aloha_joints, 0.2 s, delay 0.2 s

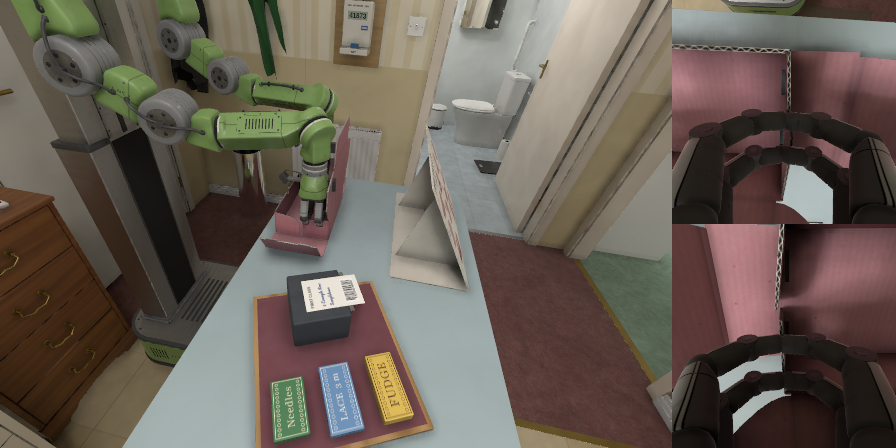R joints -10 2 43 49 38 -114 -42, 534 -114 64, 2 0 -100, -1 100 0, 0, tips 19 -6 130, 18 4 130, -18 5 127, -18 -6 128. L joints -11 -12 62 41 36 -112 -42, 493 116 62, 0 0 -100, 0 100 0, 0, tips 18 6 128, 18 -4 129, -18 -5 130, -18 5 130. Torso joints 801. Base. Camera 677 -748 553, -11 79 -61, 98 18 6
[-0.193, -0.206, 1.077, 0.722, 0.637, -1.949, -0.739, 0.00, 0.018, 0.006, 0.128, 0.018, -0.004, 0.129, -0.018, -0.005, 0.130, -0.018, 0.005, 0.130, -0.183, 0.034, 0.758, 0.856, 0.655, -1.993, -0.739, 0.00, 0.019, -0.006, 0.130, 0.018, 0.004, 0.130, -0.018, 0.005, 0.127, -0.018, -0.006, 0.128, 0.801, 0.000, 0.000, 0.000]

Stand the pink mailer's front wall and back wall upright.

[-0.190, -0.159, 1.015, 0.696, 0.608, -1.892, -0.771, 0.00, 0.018, -0.005, 0.121, 0.018, 0.016, 0.115, -0.018, 0.017, 0.114, -0.018, -0.016, 0.114, -0.180, 0.066, 0.727, 0.821, 0.652, -1.981, -0.749, 0.00, 0.018, -0.008, 0.129, 0.018, 0.004, 0.129, -0.018, 0.003, 0.129, -0.018, -0.004, 0.129, 0.800, 0.000, 0.000, 0.000]
